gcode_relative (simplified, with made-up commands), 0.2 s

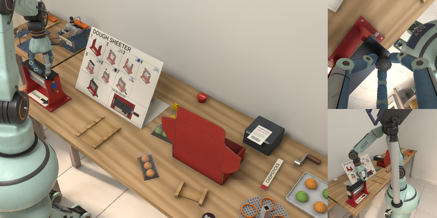R 264 139 1040, -19 -16 -97, -97 -12 21, 23, tips 0 -18 146, 18 10 146, -17 9 146. Base. Camera -561 -1027 2076, 60 41 -69, 56 -83 0

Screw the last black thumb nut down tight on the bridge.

G91 G1 X-1.7 Y-1.3 Z-1.8 A0.0 B0.0 C0.0 S7.1
